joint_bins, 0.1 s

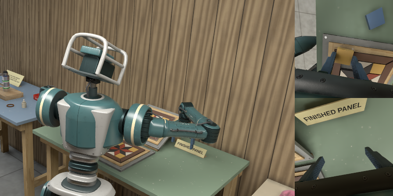R joints 75 63 -77 100 -97 91 -124, 458 -338 97, 0 0 -100, -35 -94 0, 110. L joints 80 39 -93 125 -101 88 -28, 335 111 67, 0 1 -100, 91 -42 -1, 42. Torso joints 423. Base. Camera -1246 -629 923, 91 27 -32, 31 -95 8

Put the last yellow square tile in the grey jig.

128 128 128 128 128 128 128 254 126 117 128 123 125 128 138 91 128 128 128 128
